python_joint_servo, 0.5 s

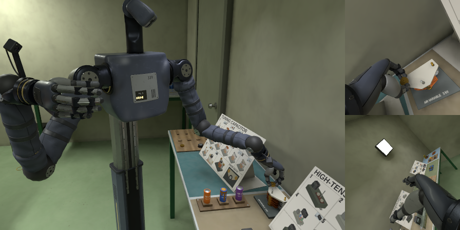R joints 13 36 44 129 91 -77 74, 423 -316 602, 32 95 -4, 95 -32 -1, 96, tips 15 -12 123, 21 106 124, 4 106 125, -13 107 122, -28 104 102. L joints 8 20 -1 90 -12 -78 62, 509 421 82, 0 0 -100, -51 -86 0, 18, tips 20 -29 124, 24 -62 125, 6 -63 125, -9 -40 59, -21 -40 54. Torso joints 929. Base. Camera 939 -495 711, -75 58 -32, 62 79 0
right.servo_j([0.221, 0.627, 0.776, 2.259, 1.587, -1.348, 1.296])
right.gripper.move(0.096)
right.move_thumb(0.015, -0.012, 0.123)
right.move_index(0.021, 0.106, 0.124)
right.move_middle(0.004, 0.106, 0.125)
right.move_ring(-0.013, 0.107, 0.122)
right.move_little(-0.028, 0.104, 0.102)
left.servo_j([0.135, 0.346, -0.018, 1.567, -0.215, -1.368, 1.075])
left.gripper.move(0.018)
left.move_thumb(0.020, -0.029, 0.124)
left.move_index(0.024, -0.062, 0.125)
left.move_middle(0.006, -0.063, 0.125)
left.move_ring(-0.009, -0.040, 0.059)
left.move_little(-0.021, -0.040, 0.054)
torso.move(0.929)
base.move(0.000, 0.000, 0.000)

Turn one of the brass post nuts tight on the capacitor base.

right.servo_j([0.222, 0.627, 0.776, 2.260, 1.587, -1.348, 1.298])
left.servo_j([0.068, 0.442, -0.030, 1.611, -0.030, -1.218, 0.864])
left.gripper.move(0.002)
left.move_thumb(0.013, -0.054, 0.115)
left.move_index(0.022, -0.049, 0.121)
left.move_middle(0.005, -0.050, 0.120)
left.move_ring(-0.010, -0.041, 0.056)
left.move_little(-0.021, -0.041, 0.051)
